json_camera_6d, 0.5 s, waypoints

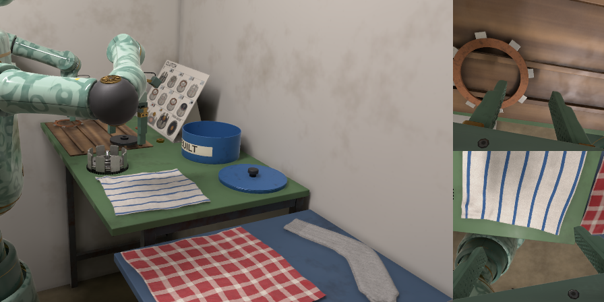R -261 -44 1166, -7 94 32, 77 26 -58, 110. L -614 -138 1768, -7 95 31, 47 31 -83, 54. Base. Camera 537, 7 -94 -32
{"right": {"position": [-0.261, -0.044, 1.166], "rotation": [0.629, -0.208, 0.749, 0.774, 0.255, -0.579], "gripper": 0.110}, "left": {"position": [-0.614, -0.138, 1.768], "rotation": [0.879, -0.094, 0.468, 0.473, 0.306, -0.826], "gripper": 0.054}, "base": [0.000, 0.000, 0.000]}

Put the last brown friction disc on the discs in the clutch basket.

{"right": {"position": [-0.261, -0.044, 1.166], "rotation": [0.629, -0.208, 0.749, 0.774, 0.255, -0.580], "gripper": 0.110}, "left": {"position": [-0.644, -0.148, 1.813], "rotation": [0.859, -0.103, 0.501, 0.506, 0.311, -0.805], "gripper": 0.054}, "base": [0.000, 0.000, 0.000]}
